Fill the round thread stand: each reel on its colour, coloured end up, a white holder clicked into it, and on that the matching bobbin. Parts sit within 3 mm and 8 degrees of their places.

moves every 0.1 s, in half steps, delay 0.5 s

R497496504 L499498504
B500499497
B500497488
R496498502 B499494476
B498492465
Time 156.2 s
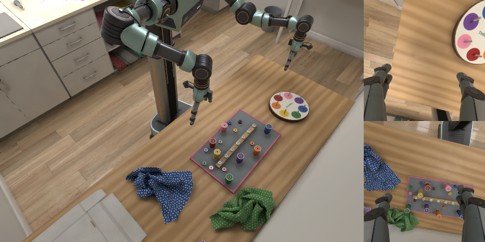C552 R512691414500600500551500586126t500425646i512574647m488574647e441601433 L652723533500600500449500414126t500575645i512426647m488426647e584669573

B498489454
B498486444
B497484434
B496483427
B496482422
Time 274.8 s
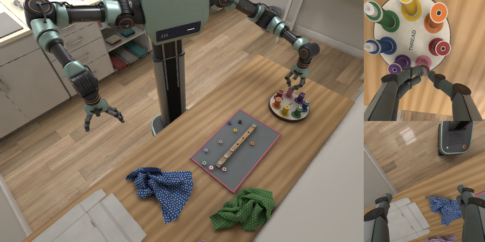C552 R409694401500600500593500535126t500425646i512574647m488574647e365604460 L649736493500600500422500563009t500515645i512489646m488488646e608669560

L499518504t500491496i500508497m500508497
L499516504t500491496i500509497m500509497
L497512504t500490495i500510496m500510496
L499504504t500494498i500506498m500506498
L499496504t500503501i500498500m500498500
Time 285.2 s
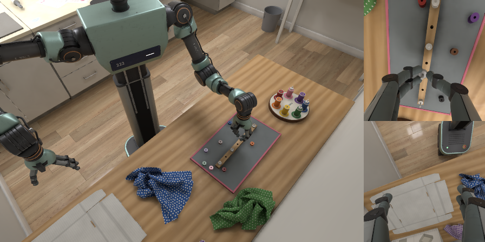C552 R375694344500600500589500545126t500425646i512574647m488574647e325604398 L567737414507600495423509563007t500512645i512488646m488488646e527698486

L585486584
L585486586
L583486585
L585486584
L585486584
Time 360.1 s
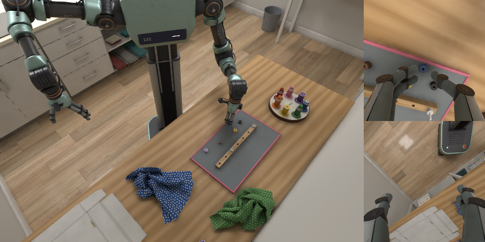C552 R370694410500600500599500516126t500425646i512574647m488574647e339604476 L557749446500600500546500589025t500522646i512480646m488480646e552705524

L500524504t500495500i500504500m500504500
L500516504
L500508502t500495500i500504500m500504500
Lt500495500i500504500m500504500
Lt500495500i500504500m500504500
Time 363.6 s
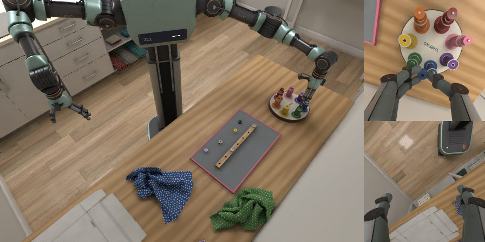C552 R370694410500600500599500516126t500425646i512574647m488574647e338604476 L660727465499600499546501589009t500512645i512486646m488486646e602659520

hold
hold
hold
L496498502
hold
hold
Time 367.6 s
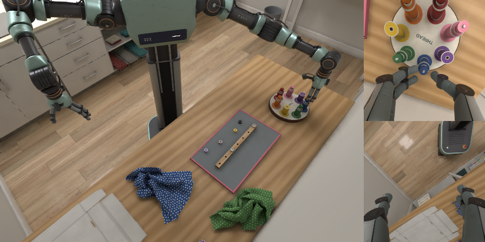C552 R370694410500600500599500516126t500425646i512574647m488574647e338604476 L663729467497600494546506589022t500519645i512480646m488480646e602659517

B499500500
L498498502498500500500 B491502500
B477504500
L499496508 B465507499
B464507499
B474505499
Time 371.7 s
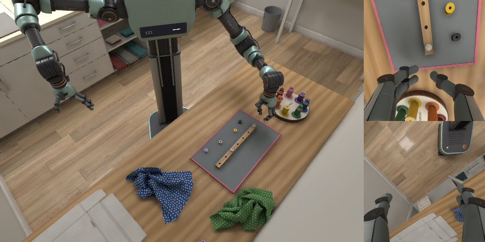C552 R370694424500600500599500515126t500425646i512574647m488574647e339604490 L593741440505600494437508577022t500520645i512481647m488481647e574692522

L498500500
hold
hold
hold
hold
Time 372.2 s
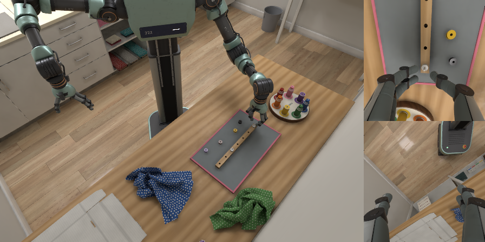C552 R370694424500600500599500515126t500425646i512574647m488574647e339604490 L586743437506600494430508571022t500520645i512481647m488481647e567696517

L502498502
hold
L502498502
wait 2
L503512506
L503526508
L501536506
L500536504t500497501i500505500m500506500
L500528504t500496501i500506500
L500518502t500496500i500506499m500507499
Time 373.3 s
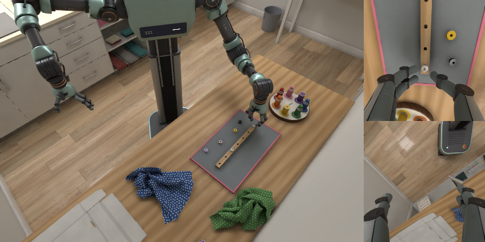C552 R370694424500600500599500515126t500425646i512574647m488574647e339604490 L587744437506600494430508571022t500520645i512481647m488481647e567696518

L500508502t500494500i500506500m500507500
L500502502t500494500i500506500m500506500
Lm500505500
L499502504500500502500t500497499i500503499m500503499
Lt500493496i500506497m500507497
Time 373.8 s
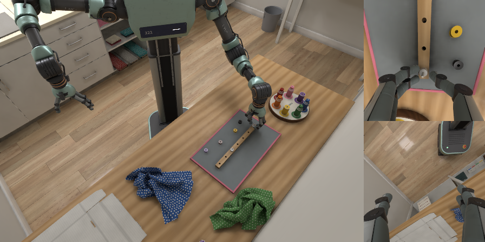C552 R370694424500600500599500515126t500425646i512574647m488574647e339604490 L587751437506600494430508571015t500517646i512485647m488485647e565697518

Lt500488494i500510495m500510495
Lt500487494i500510495
L500500502t500489495i500509496
L500496502t500490496i500509497m500506498
L500494502t500492497i500507498m500505499
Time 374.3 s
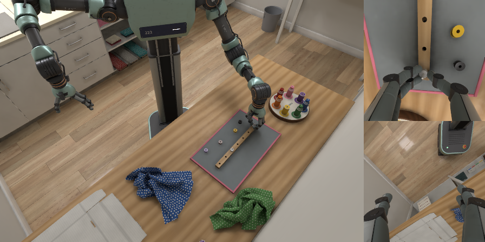C552 R370694424500600500599500515126t500425646i512574647m488574647e339604490 L587752437506600494430508571009t500514646i512488648m488488648e565697518

L500492502i500508498
L500484502i500508497m500505498
L500472504
L505452505
L513440508
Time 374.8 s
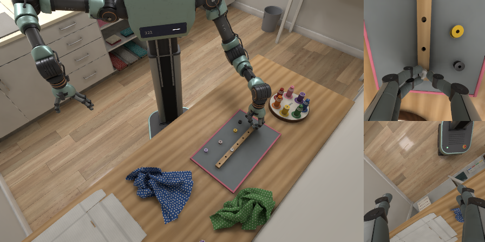C552 R370694424500600500599500515126t500425646i512574647m488574647e339604490 L587752437505600494430508571006t500513645i512488647m488491646e565697518

L538446517
L566458530
L586470542
L598472546
L601474548
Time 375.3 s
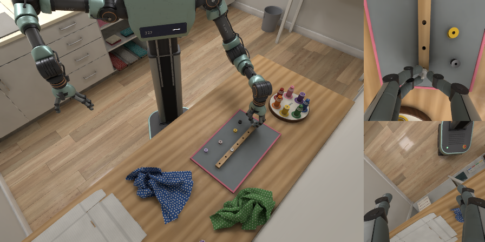C552 R370694424500600500599500515126t500425646i512574647m488574647e339604490 L587744438505600494430508571006t500513645i512488647m488491646e569695519

L603474548
L599474548
L590476545
L577478539
L562482531
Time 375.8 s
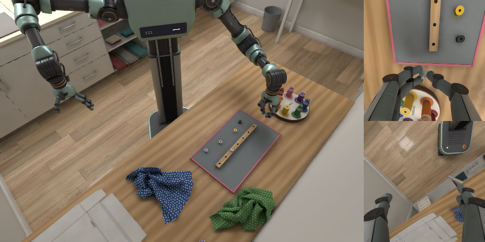C552 R370694424500600500599500515126t500425646i512574647m488574647e339604490 L609734448505600494430508571006t500513645i512488647m488491646e587682528

L543488521
L524492513
L511494507
hold
hold
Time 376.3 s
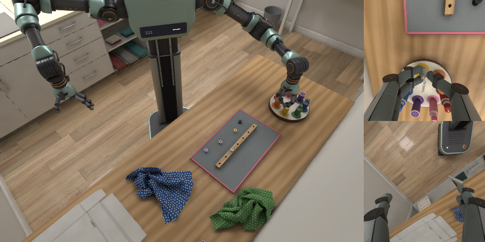C552 R370694424500600500599500515126t500425646i512574647m488574647e339604490 L630729457505600494430508571006t500513645i512488647m488491646e598667535

hold
hold
hold
L497500504
hold
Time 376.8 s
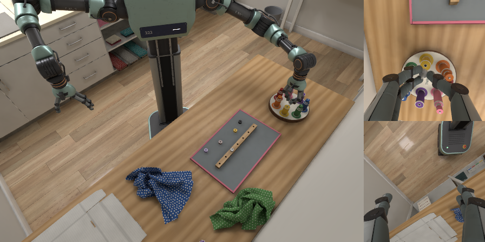C552 R370694424500600500599500515126t500425646i512574647m488574647e339604490 L634728459505600494430508571006t500513645i512488647m488491646e599666536

L498498502
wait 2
L500510504
L500524504
L499530504
L498528502
L500526502
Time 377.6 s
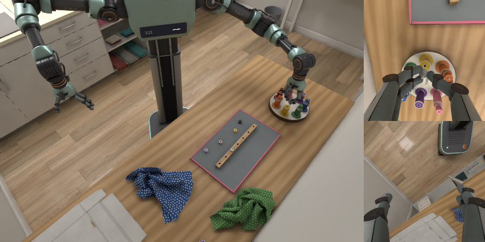C552 R370694424500600500599500515126t500425646i512574647m488574647e339604490 L634728459505600494430508571006t500513645i512488647m488491646e599666536

L500518502
L498510502
hold
hold
hold
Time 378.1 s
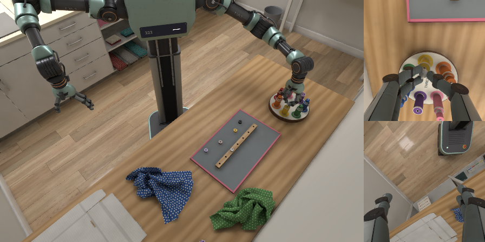C552 R370694424500600500599500515126t500425646i512574647m488574647e339604490 L634735460505600494430508571006t500513645i512488647m488491646e597670535

L500512502t500485493i500514494m500509496
L500520504t500476487i500521490m500516493
L499524504t500473484i500523488m500519491
L499524504t500480490i500517492m500514494
L500520502t500494498i500506498m500504499
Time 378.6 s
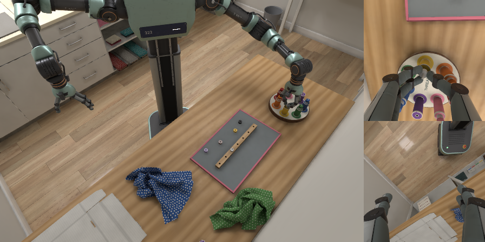C552 R370694424500600500599500515126t500425646i512574647m488574647e339604490 L634736460505600494430508571006t500513645i512488647m488491646e596671534

L502516502t500502501i500499500m500499500
L502508502t500504501i500499500m500498500
L500500504t500505501i500498500m500497500
L500494502507498507500t500506501i500498500m500497500
L500488502511500511500t500505501m500497500
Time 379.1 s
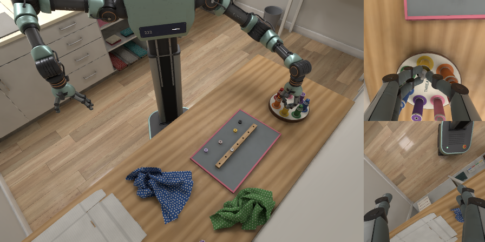C552 R369695425500600500599500515126t500425646i512574647m488574647e339603490 L634738460506600494430509571004t500511644i512488646m488491646e595672533

L498484500509500509500i500498500m500498500
L498486502t500497501i500505500m500503501
hold
L498494502t500496500
Lt500497499i500503499m500503499
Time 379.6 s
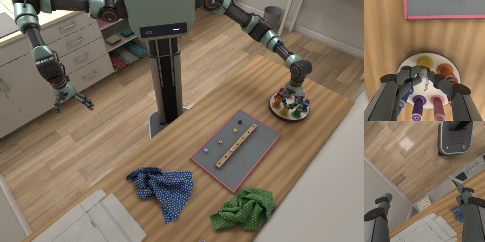C552 R370694424500600500599500515126t500425646i512574647m488574647e339604490 L634738460502600497430504571013t500516645i512485647m488487646e595673530

L500500502t500490496i500508497m500508497
L500508502t500497499i500503499m500503499
L498514502t500493498i500506498m500507498
L496518502t500502502i500499501m500498501
L499520504t500503502i500498501m500497501
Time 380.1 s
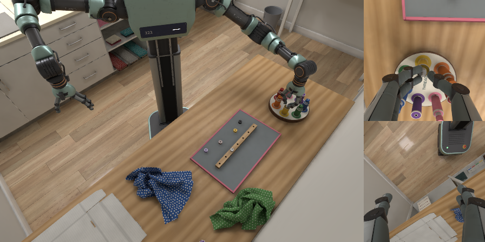C552 R370694424500600500599500515126t500425646i512574647m488574647e339604490 L634736460500600500430500571008t500514646i512489647m488489647e595672529

L499520504
L499516504t500509503i500494501m500492501
L499508504t500512503i500492501m500491501
L499498504t500513503m500491501
L500482502t500511501i500491500m500490500
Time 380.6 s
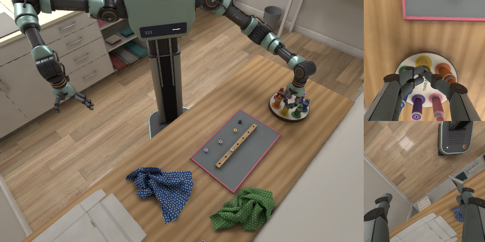C552 R370694424500600500599500515126t500425646i512574647m488574647e339604490 L634737459500600499430501571000t500509644i512491646m488492646e594673528

L500468502t500503500i500495500m500494500
L492458499t500499499i500499500m500499500
L481454492t500498499i500501500
L463470476498500498500
L443492459
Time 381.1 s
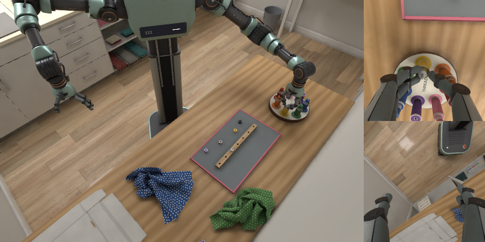C552 R370694424500600500599500515126t500425646i512574647m488574647e339604490 L634737459500600500430500571022t500521647i512482647m488481647e594673529

L423510445
L412514438498500498500
L405516435
L408514437498500498500
L408514437498500498500
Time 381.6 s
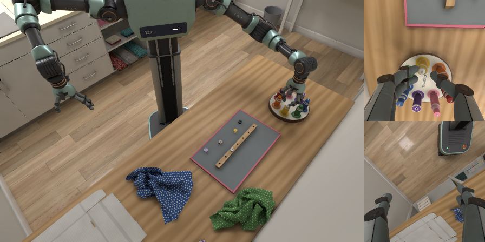C552 R370694424500600500599500515126t500425646i512574647m488574647e339604490 L629729456501600499430501571023t500520646i512481647m488480647e594673528

L410514436
L408516437498500498500
L408516437498500498500
L410516438498500498500
L410514436498500498500
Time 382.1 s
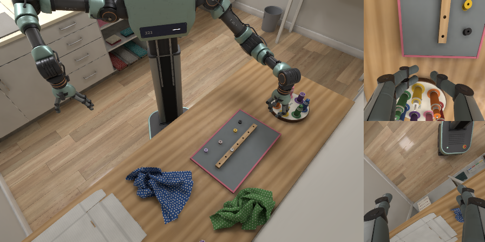C552 R370694424500600500599500515126t500425646i512574647m488574647e339604490 L607733439502600498430503571023t500520646i512481647m488480647e579686515

L410514436498500498500
L410514436498500498500
L412514438498500498500
L419514443498500498500
L432512454498500498500
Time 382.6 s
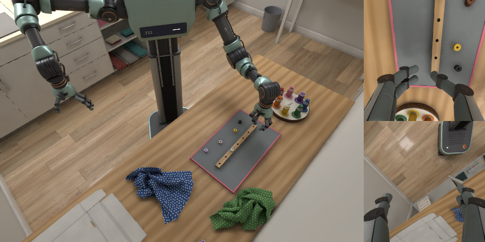C552 R370694424500600500599500515126t500425646i512574647m488574647e339604490 L583738422503600496430505571023t500520646i512481647m488480647e559692499

L445508464498500498500
L465504476
L480502486
L491502495
L498500500
